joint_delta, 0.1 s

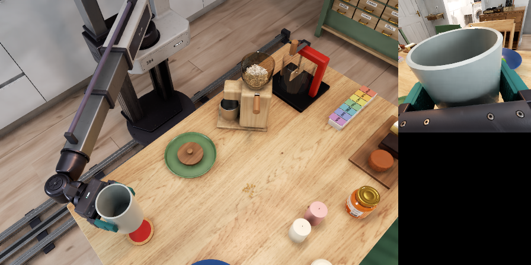R joints 50 170 188 89 -80 90, 699 -488 215, 87 50 -2, 50 -87 0, 90. Torso joints 499. Camera 1071 -463 954, -46 31 -83, 65 75 -8

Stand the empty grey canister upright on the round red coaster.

R500500500501500500490 T472
